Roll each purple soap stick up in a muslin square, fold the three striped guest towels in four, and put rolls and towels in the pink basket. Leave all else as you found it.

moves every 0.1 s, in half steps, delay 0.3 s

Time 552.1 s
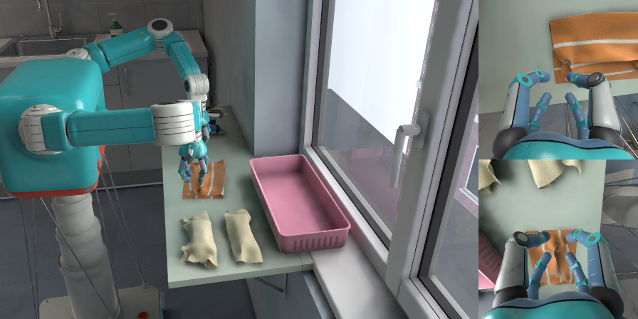C528 R464669543503600501434501575039t500473623i526500623m500526623r474500623e462594472 L464669602498600500566501425040t500527623i526500624m500474623r474500623e428587657

R489496521504534491500 L515494483498534504500
R489496521504534491500 L514494485498534504500
R488498523504534491500 L514494485498534504500
R488498523504534488500 L515496483496534503500
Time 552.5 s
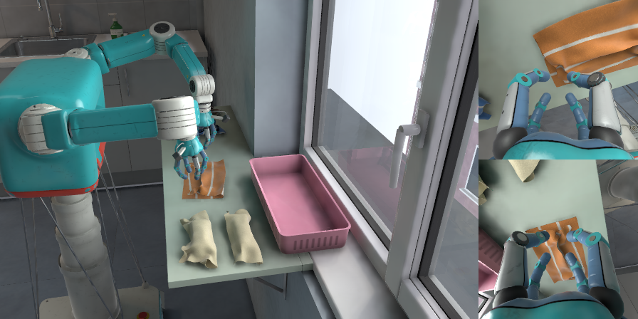C528 R462669548510599503456502590040t500473623i526500623m500527623r473500623e463594477 L467669599495600499544501410040t500527623i527500624m500473623r473500623e430589654

R490498524504534488500 L513496482496534503500
R492500525504532491500 L512498481499534502500e511502474
R493502523506532492500 L512500479499534502500
R495502524509532491500 L513502478496532503500
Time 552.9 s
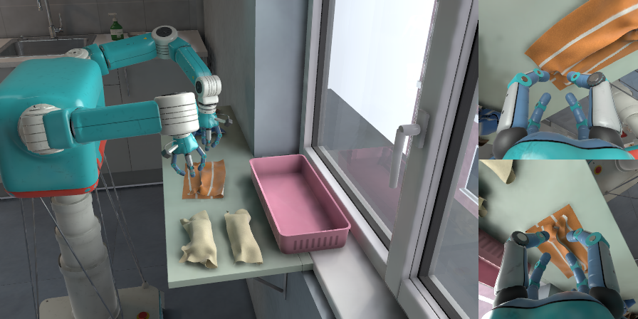C528 R460669553518598502481501598040t500473623i526500623m500527623r473500623e463594484 L471668595492600499519500402040t500527623i527500624m500473623r473500623e432592650

R496502525511532492500 L512504477494532504500
R498504526511532492500e498508530 L510506476495534502500
R498506526512532490500e498506530 L509508473495534502500
R500508527512532490500 L509510473495532502500
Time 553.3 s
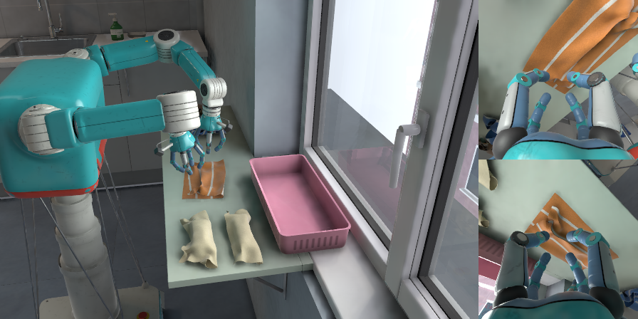C528 R459670559525597503506496600040t500473623i526500623m500527623r473500623e463596490 L474669590489599499493498400040t500527623i527500624m500473623r473500623e435595644

R500508527512532490500 L509512473496532503500
R499506529512532490500 L510512471496534503500
R500508527513532491500 L510512471494534504500
R502508528513532491500 L510510471494534504500
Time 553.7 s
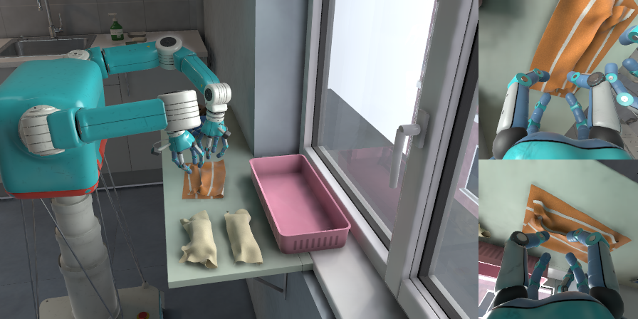C528 R460673565532595504530486594040t500473623i526500623m500527623r473500623e462598497 L476672585487599499468495405040t500527623i527500624m500473623r473500623e437599638

R502508528512532490500 L510510471495532502500
R500506527511530492500 L507510472495532502500
R498504521508524493500 L506508479497526501500
R499502515507516495500 L504506484497518501500
